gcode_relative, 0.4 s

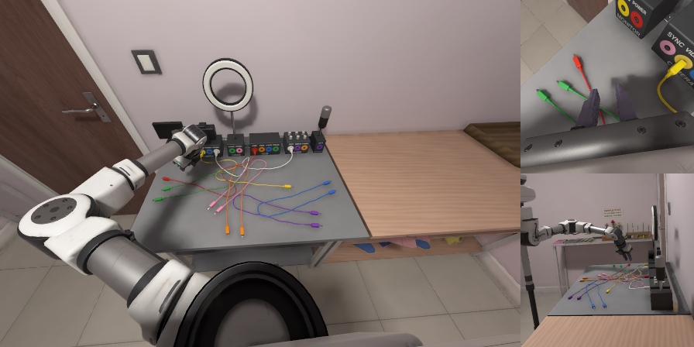R 808 266 879, 28 44 -85, 84 -54 0, 26. Base. Camera 249 -8 1414, 67 -6 -74, -9 -100 0

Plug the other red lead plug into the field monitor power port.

G91 G1 X-8.1 Y60.5 Z-17.3 A0.2 B0.0 C12.0 S25.8
